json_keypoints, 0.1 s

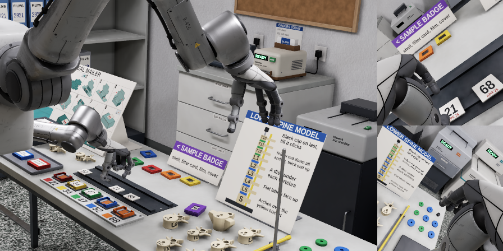R 487 -427 401, 0 0 -100, 100 0 0, 104, tips 9 -10 133, 25 112 135, 7 113 135, -11 113 131. L 545 178 48, 0 0 -100, -100 -3 0, 22, tips 15 -24 123, 17 -77 123, 7 -47 80, -11 -43 71. Base. Camera -470 -1332 782, 62 73 -29, 77 -64 5
{"right": {"points": [486.8, -427.2, 520.6, 424.7, -427.0, 400.8, 548.4, -426.9, 400.5], "thumb": [8.8, -9.9, 133.1], "index": [24.9, 112.2, 134.9], "middle": [6.5, 112.7, 135.3], "ring": [-11.4, 113.1, 131.3]}, "left": {"points": [544.6, 178.5, 167.9, 523.5, 177.6, 47.9, 565.6, 178.9, 47.9], "thumb": [15.2, -23.5, 122.5], "index": [17.1, -77.2, 123.2], "middle": [7.2, -46.5, 80.0], "ring": [-10.9, -43.5, 70.9]}, "base": [0.0, 0.0, 0.000]}

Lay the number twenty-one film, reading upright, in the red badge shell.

{"right": {"points": [487.1, -427.4, 520.5, 425.0, -427.1, 400.7, 548.7, -427.0, 400.4]}, "left": {"points": [543.3, 178.5, 163.1, 522.6, 177.7, 43.1, 564.7, 178.9, 43.2], "thumb": [15.0, -24.2, 122.6], "middle": [7.2, -46.9, 79.2], "ring": [-10.9, -43.4, 70.7]}}
